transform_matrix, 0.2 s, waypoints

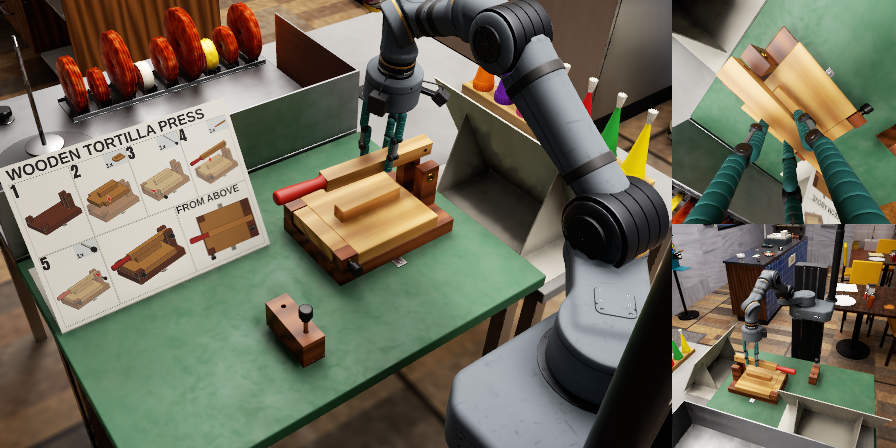R 665 -126 177, 13 0 -99, -99 4 -12, 44. Base. Camera -218 619 993, 61 -45 -65, -58 -82 2
matrix: -0.043 -0.991 0.125 0.665 -0.999 0.043 0.004 -0.126 -0.009 -0.125 -0.992 0.177; gripper: 0.044
base: 0.000 0.000 0.000

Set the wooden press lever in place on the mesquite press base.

matrix: -0.004 -0.991 0.132 0.668 -1.000 0.005 0.006 -0.131 -0.007 -0.132 -0.991 0.174; gripper: 0.034
